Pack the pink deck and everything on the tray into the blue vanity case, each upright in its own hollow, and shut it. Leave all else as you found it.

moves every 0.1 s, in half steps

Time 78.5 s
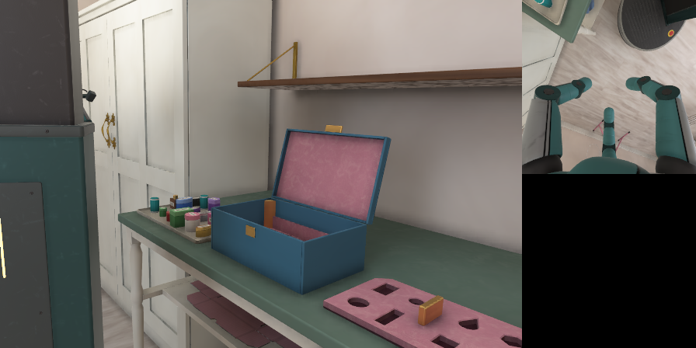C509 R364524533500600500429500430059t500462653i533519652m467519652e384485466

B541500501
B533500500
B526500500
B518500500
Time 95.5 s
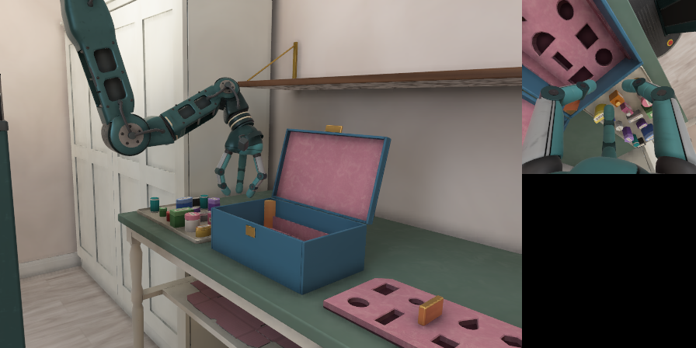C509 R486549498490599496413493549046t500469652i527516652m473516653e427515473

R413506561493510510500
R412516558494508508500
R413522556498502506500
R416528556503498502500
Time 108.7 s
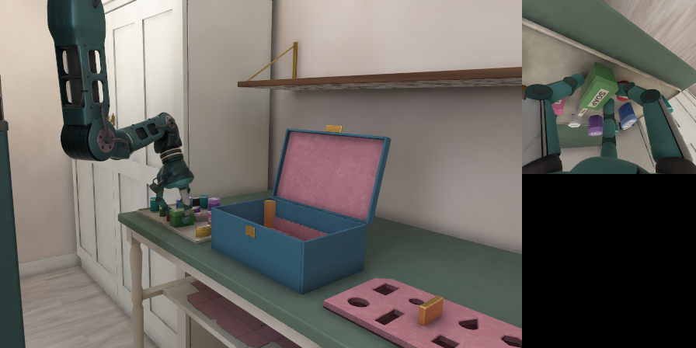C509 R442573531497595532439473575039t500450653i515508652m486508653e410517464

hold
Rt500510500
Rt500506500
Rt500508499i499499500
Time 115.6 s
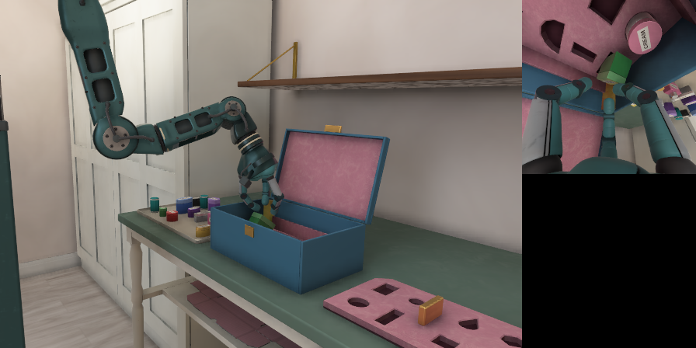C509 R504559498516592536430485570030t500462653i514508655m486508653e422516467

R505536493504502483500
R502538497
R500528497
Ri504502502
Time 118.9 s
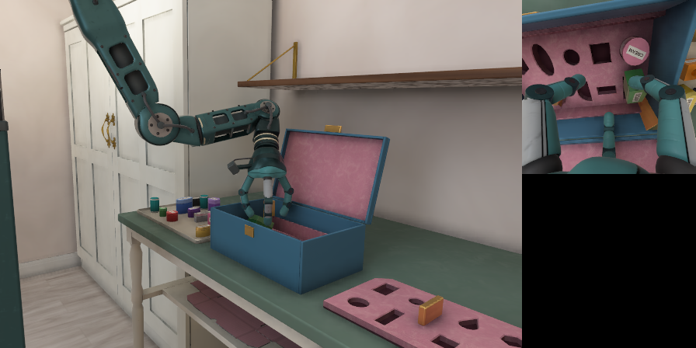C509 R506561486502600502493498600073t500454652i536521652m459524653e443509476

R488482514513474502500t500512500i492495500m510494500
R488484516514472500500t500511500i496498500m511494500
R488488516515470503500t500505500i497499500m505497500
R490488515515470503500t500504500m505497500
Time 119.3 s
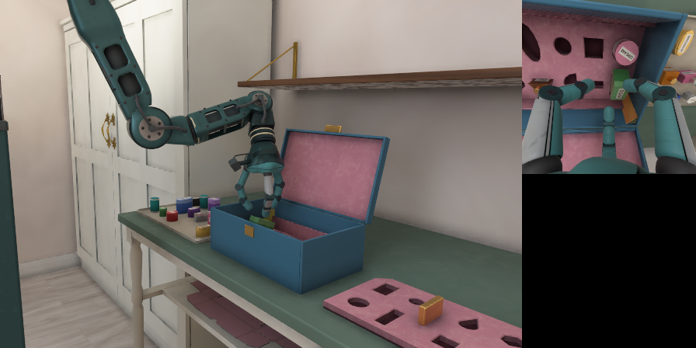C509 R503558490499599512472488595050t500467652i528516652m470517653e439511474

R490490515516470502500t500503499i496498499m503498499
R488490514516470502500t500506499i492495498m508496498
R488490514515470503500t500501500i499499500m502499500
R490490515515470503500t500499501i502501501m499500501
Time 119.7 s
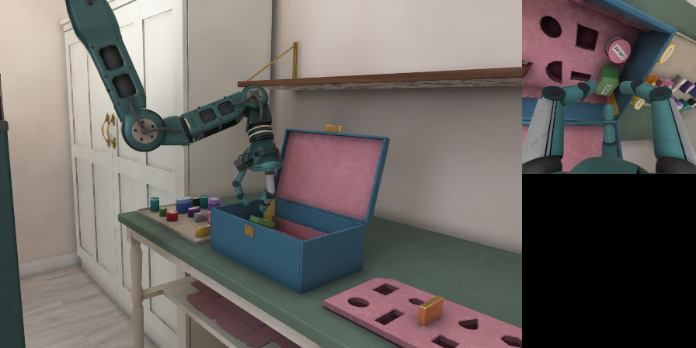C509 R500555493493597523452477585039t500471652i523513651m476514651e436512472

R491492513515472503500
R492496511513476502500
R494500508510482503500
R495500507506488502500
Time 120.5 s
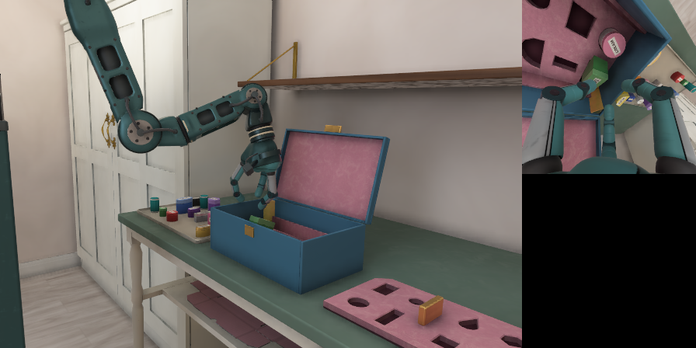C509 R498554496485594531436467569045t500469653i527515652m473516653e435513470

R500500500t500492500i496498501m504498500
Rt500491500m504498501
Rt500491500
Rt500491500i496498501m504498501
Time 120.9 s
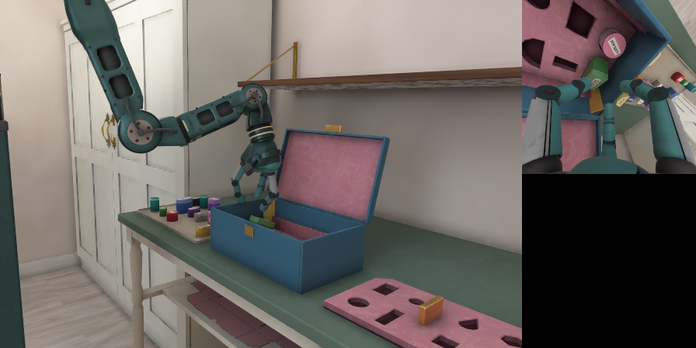C509 R498554496485594531436467570046t500461653i524514653m476514654e435513470

Rt500490500i496498501m504498501
Rt500491500i496498500m505497500
Ri494497499m506497499
Ri494496499m506496499
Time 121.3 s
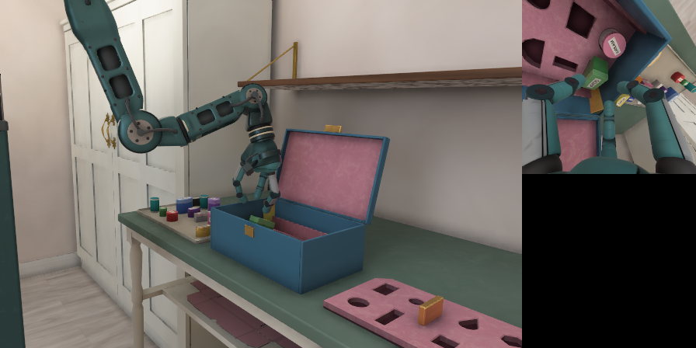C509 R498554496485594531436467570047t500451653i520512654m480512654e435513470

Ri494497499m505497499
hold
Rm502499499
hold
hold
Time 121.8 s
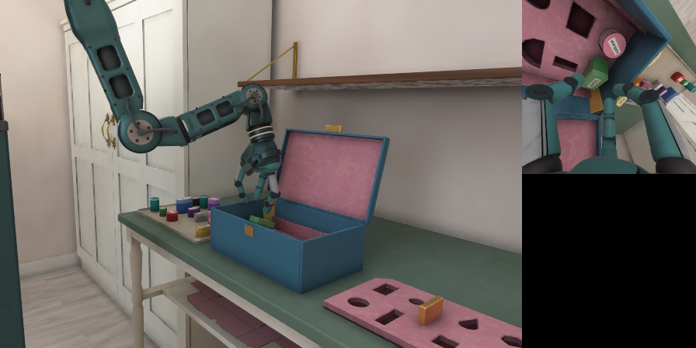C509 R498554496485594531436467570038t500450653i514508653m486508653e435513470

R502500497498506499500t500516500i516509500m484509500
R504500491496512499500
R506502487494520498500
R512502484490528497500
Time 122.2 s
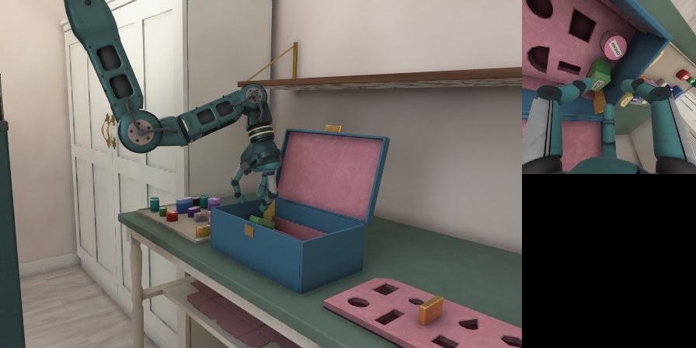C509 R499555495488595530442469576049t500465653i527516653m473516653e435513470

R511504481488532496500
R513506482488534496500
R512510479490536497500
R514510480490536497500
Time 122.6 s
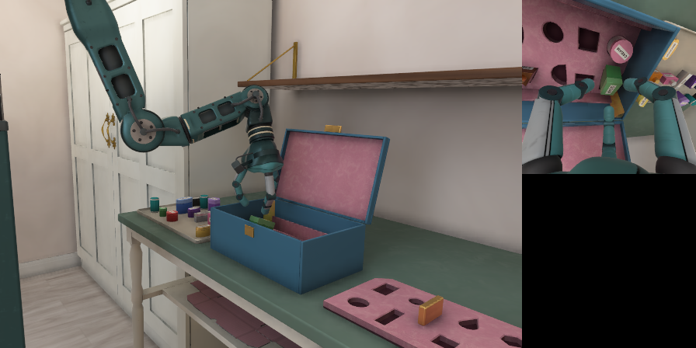C509 R502556490498597523463477590052t500466653i530517653m470517653e436512471

R514510480487534498500
R514512480487534498500
R512514479488536496500
R514516480488536496500
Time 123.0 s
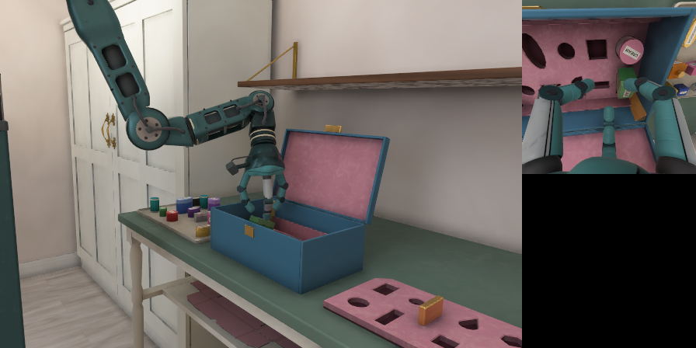C509 R505559485505599514488486598052t500466653i530517653m470517653e439511472

R514516480490532497500
R513514482490528497500
R509510487491522499500
R506508492496516499500
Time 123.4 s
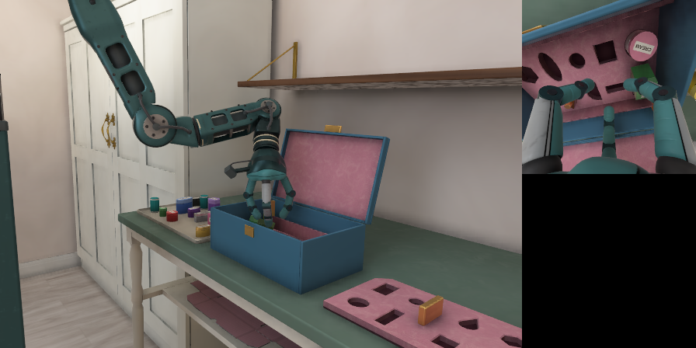C509 R508562481508600505509494599052t500466653i530517653m470517653e443509474

R502504497498508499500
hold
R500500500
hold
Ri505503500m504498501
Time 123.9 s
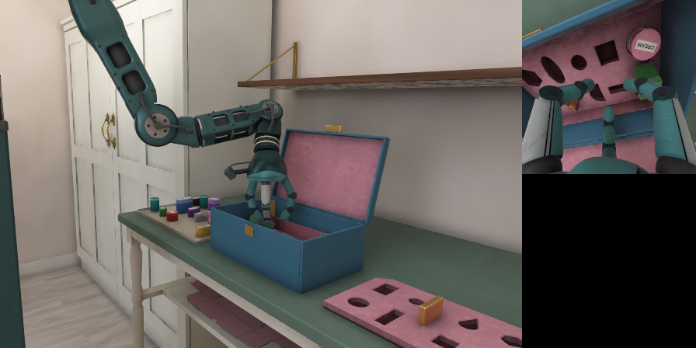C509 R508562481509599504513495599052t500466653i530517653m470517653e443509474

Ri508505501
Ri508505501
Ri509505501m504498501
Ri509505501m505497501
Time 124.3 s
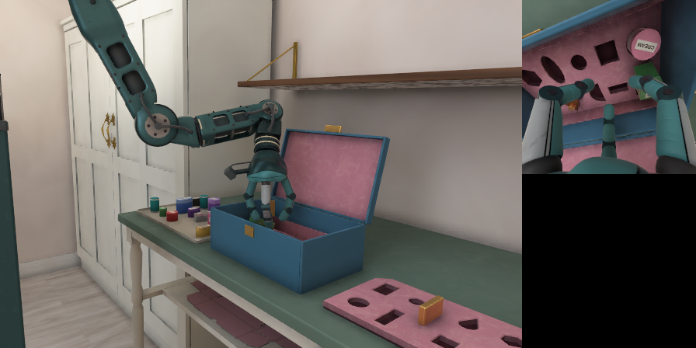C509 R508562481509599504513495599055t500466653i538522654m474515654e443509474

Ri509505501m505497500
Ri509505500m506496499
Ri509505500m507496499
Ri508504499m506496498
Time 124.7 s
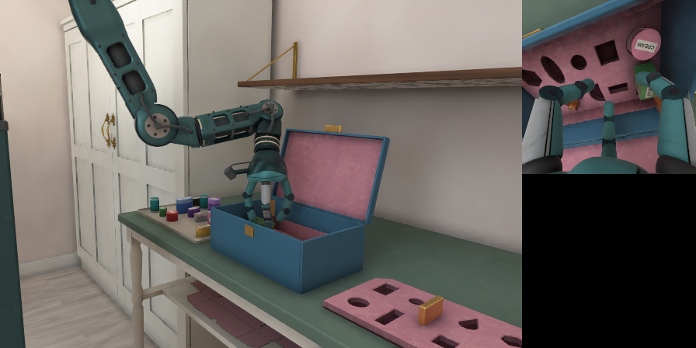C509 R508562481509599504513495599058t500466653i548528654m480511654e443509474

Ri507504499
Ri506504499m502499499
Ri506503499
Ri504502499
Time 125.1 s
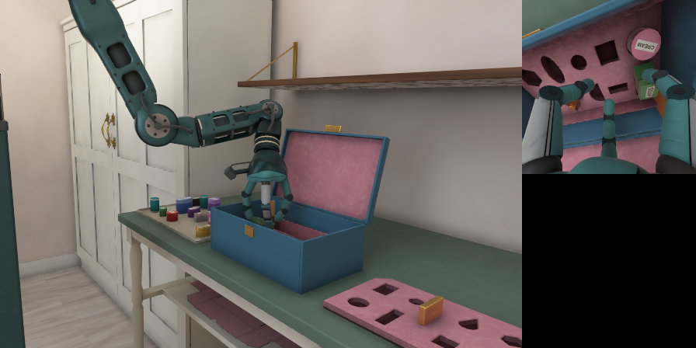C509 R508562481509599504513495599061t500466653i555532654m484509652e443509474

R500502500
R498512503
R494524505499502502500
R495528504
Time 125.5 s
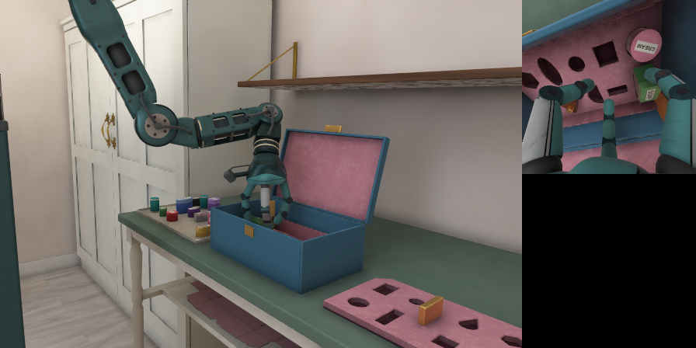C509 R508564481509600504513495599063t500466653i558533653m484509652e443509474

R499526502
R500522500
R500518500
R503512502
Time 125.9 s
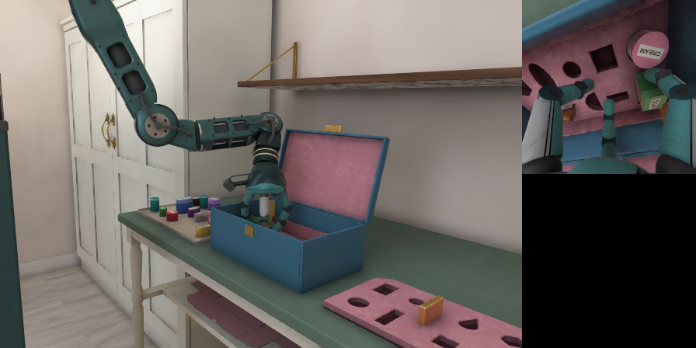C509 R507570482508600504514495599063t500466653i558533653m484509652e443509474

R507508505
R509506509
R509506509
R507504507
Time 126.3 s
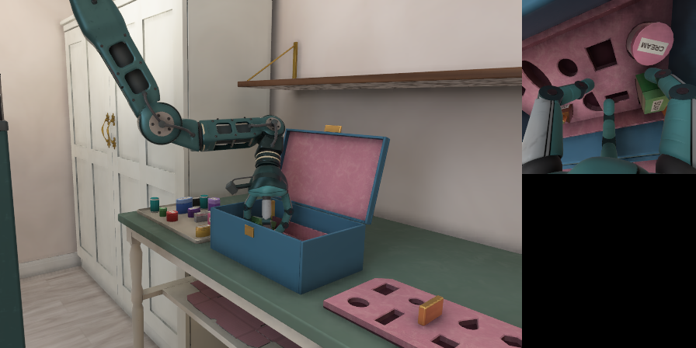C509 R509572483508600504514495599063t500466653i558533653m484509652e445508475

R508504506
R508504506
R507502505
hold
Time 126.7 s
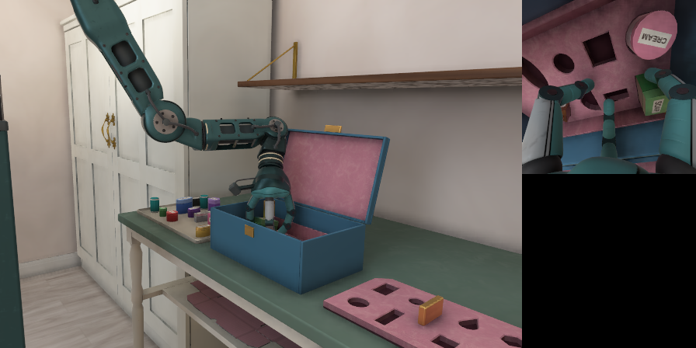C509 R510572484508600504514495599063t500466653i558534653m484509652e447507476

hold
R500500500
Ri500500499
hold
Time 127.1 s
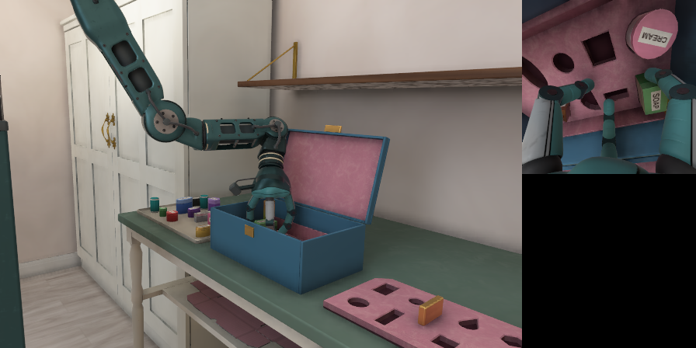C509 R511572484508600504514495599063t500466653i558533652m484509652e447507476

R497500498
R492496494i501500499
R490490493i501500500
R493482495
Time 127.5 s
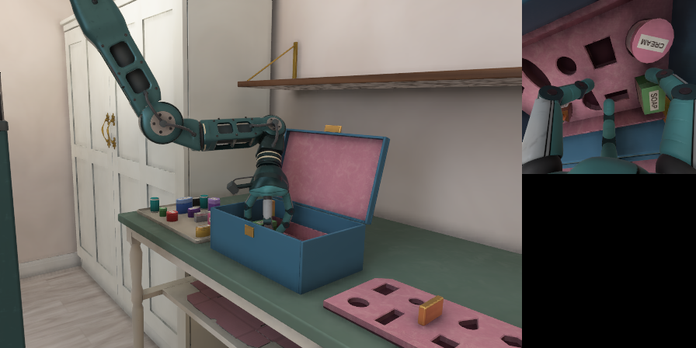C509 R509571483508600504514495599063t500466653i559534652m484509652e445508475

R497472498i500500501
R500466500
R502466501
R502470501
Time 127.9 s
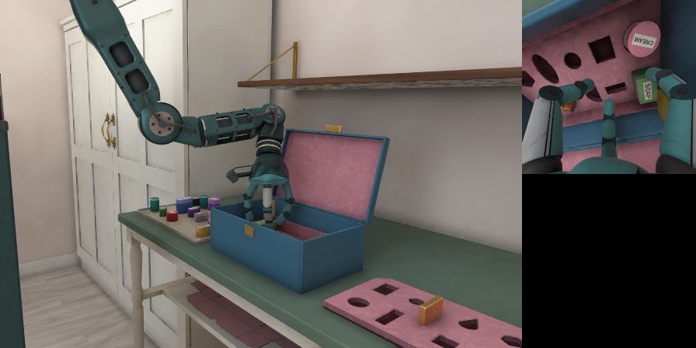C509 R509564483509600504514495599063t500466653i559534652m484509652e445508475

R500482500
hold
hold
hold
R495486504502492494500t500506500i495497500m493504500
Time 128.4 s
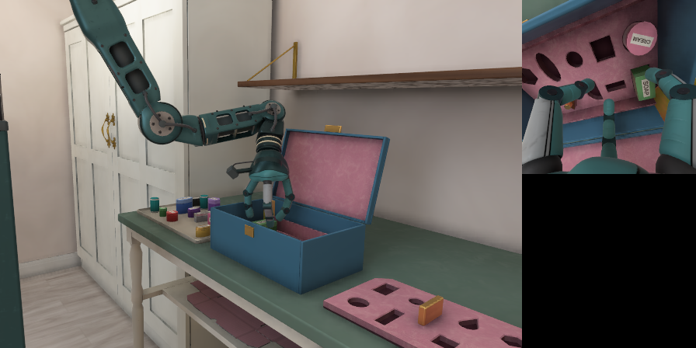C509 R509563483508600504514495599063t500466653i558534653m484509652e445508475

R490470507504484488500i490494500
R482458512506478485500t500506500i490494500m493504500
R477452515506474482500i490494500
R468450524504472481500t500502500i490494500
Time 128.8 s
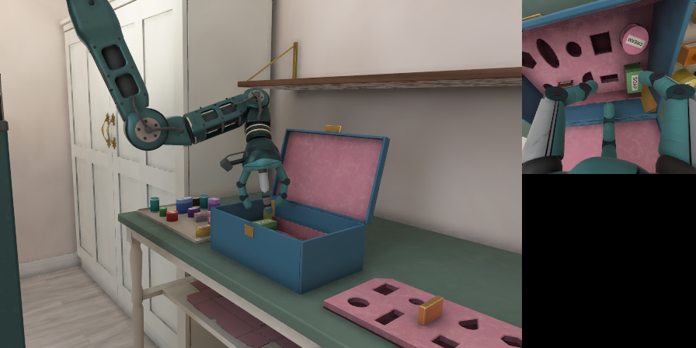C509 R506554486518598509498491600056t500472653i548528653m477513652e436512473

R460456533501470481500i490494500
R445472547502466484500i490494500
R432488557500464490500i490494500
R426496563499462494500i490494500
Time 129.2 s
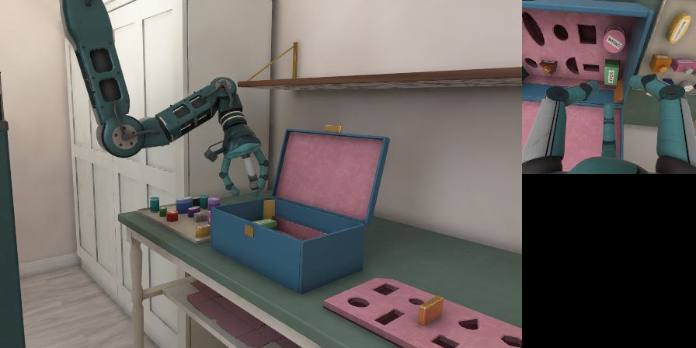C509 R495547495527595515472492596047t500473653i537521653m477513652e423516470

R425500564497462498500i489494500
R426504563497464500500i489494500
R429508562495464504500t500503499i498499499m504498499
R430510563494462505500t500500499i499499500m501500500
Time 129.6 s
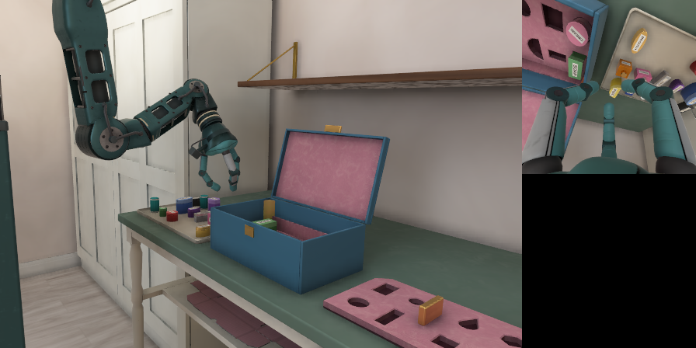C509 R479548509522596519447495585038t500474653i526515653m477513652e415517468

R430512561494462505500i499499500
R431512559493464507500t500498500i496498500
R433510560493464507500m499501500
R432510562491464506500
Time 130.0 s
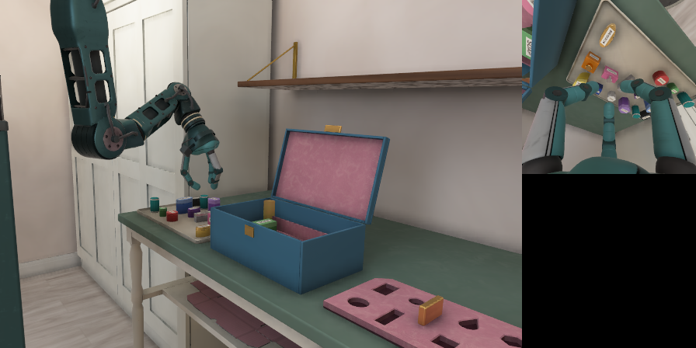C509 R463550523513597518426498567037t500473652i524514652m478513652e413517469

R429512562491464506500
R427512566488464506500
R424512569488466506500
R420512571487468505500
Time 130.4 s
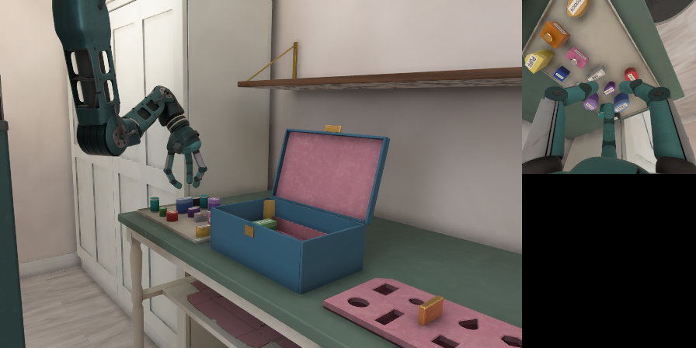C509 R447553537506599512411500545037t500473652i523513652m477513652e413516477

R419512573487470505500
R418512574487472505500
R419514573488476506500
R421518569492480504500
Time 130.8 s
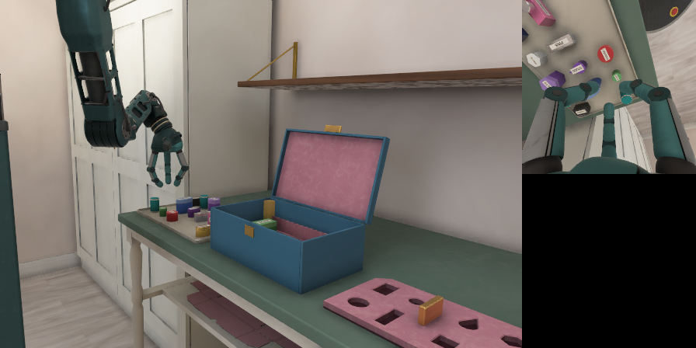C509 R431556550502600503404501528037t500473652i523513652m477513652e410512491

R426524563496482502500
R450538543499488502500
R475546521
R491532506502498501500
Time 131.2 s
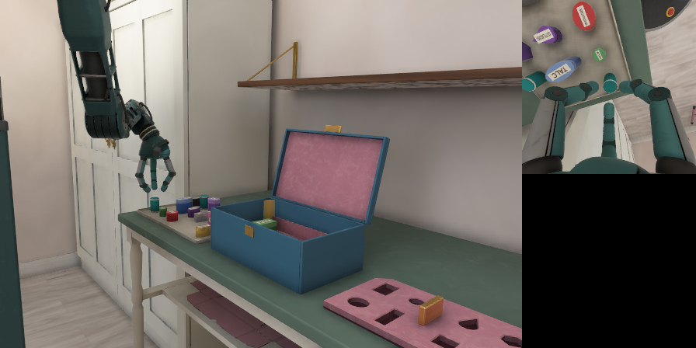C509 R418564562500600499401500517037t500473652i523513652m477513652e406508500

R499510502
hold
hold
R500508500
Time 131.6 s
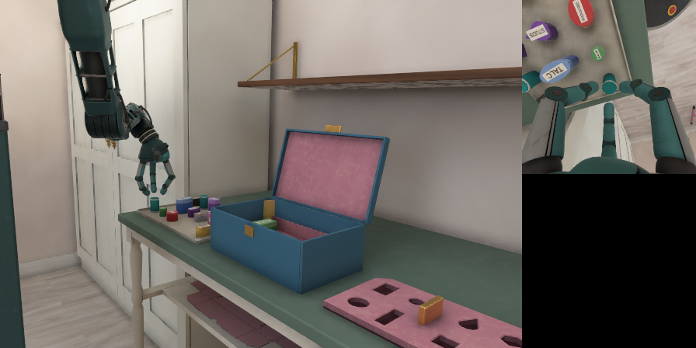C509 R417565562500600500401500517037t500473652i523513652m477513652e406508499

R498518499502502501500
R498526499
R500528500500500500500
R500524500
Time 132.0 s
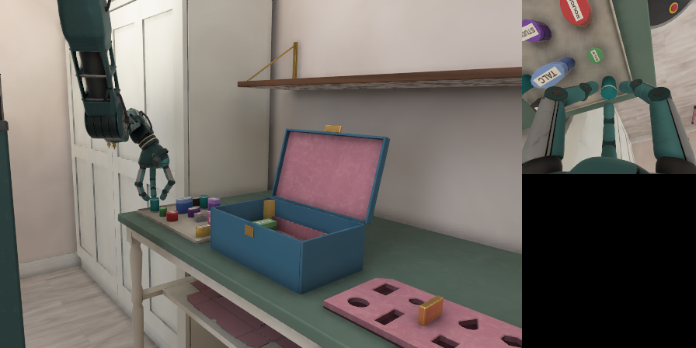C509 R417570562500600500401500517037t500473652i523513652m477513652e406508499

R500518500
R500510500
hold
hold
Rt500502500i498499500m502499500
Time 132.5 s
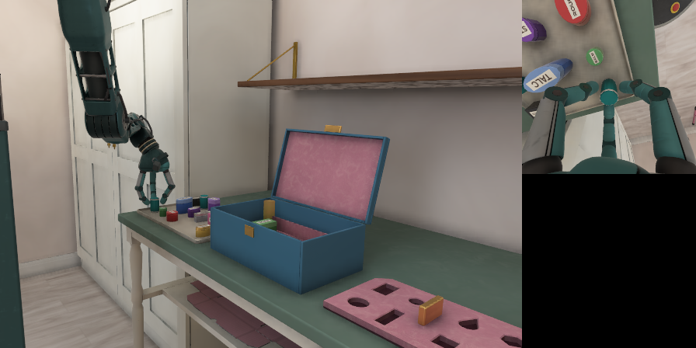C509 R417573562500600500401500517037t500473652i523513652m477513652e406508500

Rt500504500i496498500m504498500
hold
Rt500504500i496498500m504498500
Rt500504500i496498500m504498500
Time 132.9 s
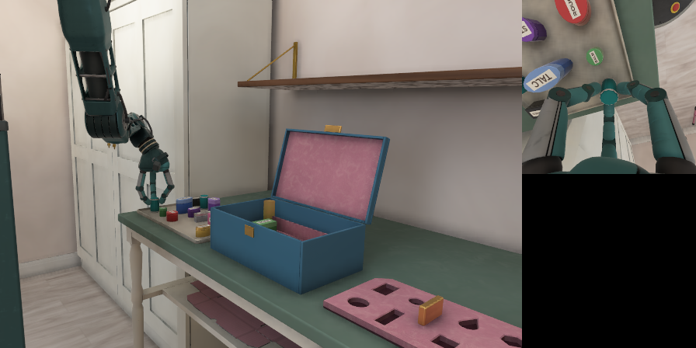C509 R417573562500600500401500517028t500478652i519511652m481511652e406508500

Rt500504500i496498500m504498500
Rt500504500i496498500m504498500
Rt500502499i497498498m504498498
Rt500505498i492496496m508496496
Rt500508496i489494494m511494494
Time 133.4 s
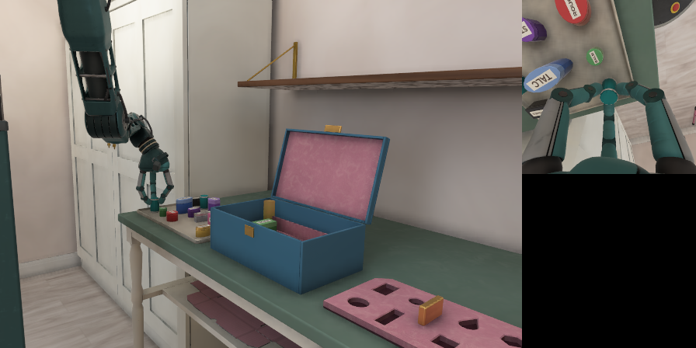C509 R417573562500600500401500517024t500479652i518510652m483510652e406508500

R500496500
R501480498
R506462492500502500500
R523448475500504500500
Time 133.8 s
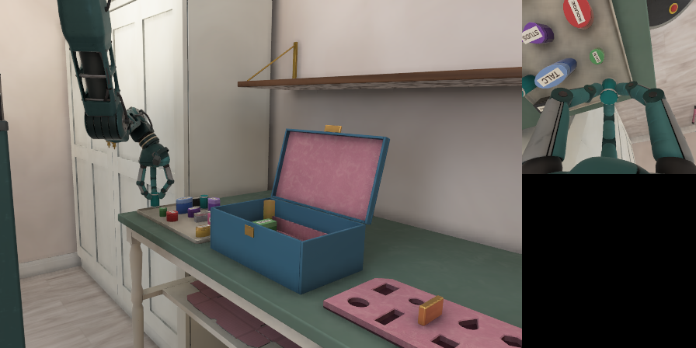C509 R418567561500600500402500518023t500480652i517510652m483510652e406509499

R541444456500508500500
R558452436500512500500
R569464424500516500500
R574472420503516500500
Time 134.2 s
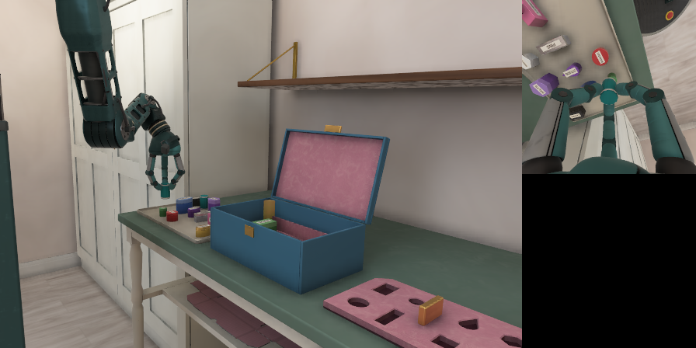C509 R431557547500600501404499527023t500480652i517510652m483510652e410513488

R574476420504516498500
R573476417507518497500
R572474419507520497500
R574474420505522496500
